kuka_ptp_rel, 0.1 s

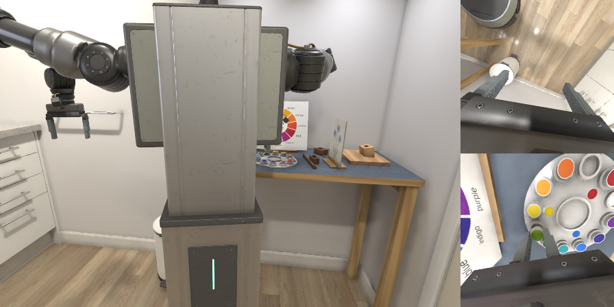R joints 100 36 -118 103 -67 3 64, 514 -282 870, 0 -1 -100, -100 -3 0, 25. L joints -13 111 2 122 -70 12 127, 343 533 974, 0 0 -100, 0 100 0, 110. Torso joints 719. Base. Camera -603 3 1170, 95 -9 -28, -9 -100 0

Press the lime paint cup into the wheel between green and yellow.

R: PTP_REL {A1 -0.18, A2 -0.05, A3 -0.05, A4 -0.14, A5 0.12, A6 -0.12, A7 -0.08}
R: GRIP(13.9)
